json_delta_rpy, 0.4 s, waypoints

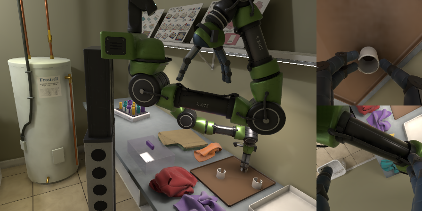R 233 -344 1480, 0 0 -100, 100 0 0, 126, tips 0 -75 146, 12 74 147, -12 74 147. L 698 30 896, 0 0 -100, 63 78 0, 35, tips 0 26 145, 12 -26 146, -12 -26 146. Base. Camera 1 -940 1590, 15 94 -32, 99 -14 5

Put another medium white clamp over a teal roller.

{"right": {"position": {"x": 0.3, "y": 0.0, "z": -0.1}}, "left": {"position": {"x": 0.7, "y": -0.1, "z": -0.2}, "grip": 0.14, "thumb": {"thumb_x": 0.0, "thumb_y": -7.2, "thumb_z": -1.8}, "index": {"index_x": 0.0, "index_y": 5.8, "index_z": -1.3}, "middle": {"middle_x": 0.0, "middle_y": 5.7, "middle_z": -1.3}}, "base": {"forward": 0.0, "left": 0.1, "turn_left": 0.0}}
